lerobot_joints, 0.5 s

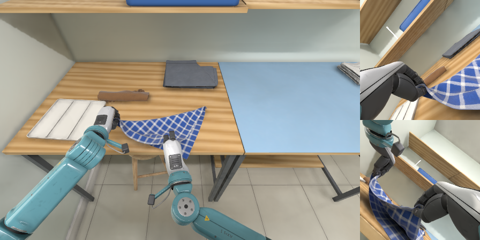R joints 17 9 -63 100 -80 -55 86, 473 39 864, 83 14 -54, 53 8 84, 0, tips 16 41 122, 20 54 124, 4 53 123. L joints 17 32 -27 114 -20 -52 55, 567 244 866, 57 6 -82, -81 -8 -57, 0, tips 15 -43 123, 21 -54 125, 4 -53 124. Torso joints 279. Base. Head 0 49. Camera 157 0 1331, 66 0 -75, 0 -100 0
{"right_j1.pos": 17.0, "right_j2.pos": 8.7, "right_j3.pos": -63.3, "right_j4.pos": 100.0, "right_j5.pos": -79.6, "right_j6.pos": -54.9, "right_j7.pos": 86.2, "right_grip.pos": 0, "right_thumb_x.pos": 15.6, "right_thumb_y.pos": 41.1, "right_thumb_z.pos": 122.4, "right_index_x.pos": 20.4, "right_index_y.pos": 54.2, "right_index_z.pos": 124.1, "right_middle_x.pos": 4.2, "right_middle_y.pos": 52.7, "right_middle_z.pos": 123.4, "left_j1.pos": 16.9, "left_j2.pos": 31.9, "left_j3.pos": -27.2, "left_j4.pos": 114.3, "left_j5.pos": -20.2, "left_j6.pos": -52.4, "left_j7.pos": 55.0, "left_grip.pos": 0, "left_thumb_x.pos": 15.4, "left_thumb_y.pos": -42.8, "left_thumb_z.pos": 122.8, "left_index_x.pos": 21.3, "left_index_y.pos": -54.1, "left_index_z.pos": 125.3, "left_middle_x.pos": 3.9, "left_middle_y.pos": -53.4, "left_middle_z.pos": 124.0, "t1.pos": 278.7, "forward.pos": 0.0, "left.pos": 0.0, "turn_left.pos": 0.0, "pan.pos": 0.0, "tilt.pos": 48.6}

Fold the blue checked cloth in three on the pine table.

{"right_j1.pos": 12.9, "right_j2.pos": 6.1, "right_j3.pos": -58.1, "right_j4.pos": 97.6, "right_j5.pos": -82.3, "right_j6.pos": -49.5, "right_j7.pos": 86.6, "right_grip.pos": 0, "right_thumb_x.pos": 16.3, "right_thumb_y.pos": 49.6, "right_thumb_z.pos": 119.1, "right_index_x.pos": 20.0, "right_index_y.pos": 47.8, "right_index_z.pos": 121.2, "right_middle_x.pos": 4.3, "right_middle_y.pos": 51.9, "right_middle_z.pos": 123.0, "left_j1.pos": 14.4, "left_j2.pos": 25.9, "left_j3.pos": -22.0, "left_j4.pos": 111.2, "left_j5.pos": -18.3, "left_j6.pos": -49.6, "left_j7.pos": 46.9, "left_grip.pos": 0, "left_thumb_x.pos": 16.6, "left_thumb_y.pos": -52.1, "left_thumb_z.pos": 118.9, "left_index_x.pos": 20.5, "left_index_y.pos": -46.4, "left_index_z.pos": 121.8, "left_middle_x.pos": 4.1, "left_middle_y.pos": -52.0, "left_middle_z.pos": 123.5, "t1.pos": 331.1, "forward.pos": 0.0, "left.pos": 0.0, "turn_left.pos": 0.0, "pan.pos": 0.0, "tilt.pos": 48.5}
